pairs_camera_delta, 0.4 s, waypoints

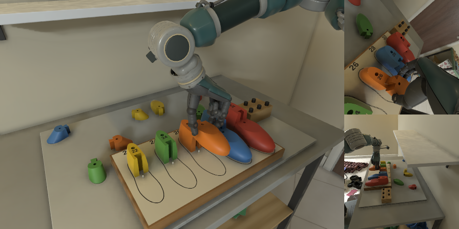R 80 30 508, 2 93 35, 84 -21 50, 40, tips 15 17 125, 24 71 125, 6 73 126, -10 43 56, -22 42 51. Base. Camera 1226, -1 -84 -54

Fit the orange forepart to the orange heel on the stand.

position x=-3 y=+3 z=+0 rotation rx=+1.3 ry=+1.9 rz=-1.7 grip=-15 thumb thumb_x=+3 thumb_y=+32 thumb_z=-9 index index_x=-2 index_y=-15 index_z=-4 middle middle_x=-1 middle_y=-16 middle_z=-5 ring ring_x=+0 ring_y=+0 ring_z=+0 little little_x=+1 little_y=-1 little_z=+1 | base forward=+0 left=+0 turn_left=+0.0
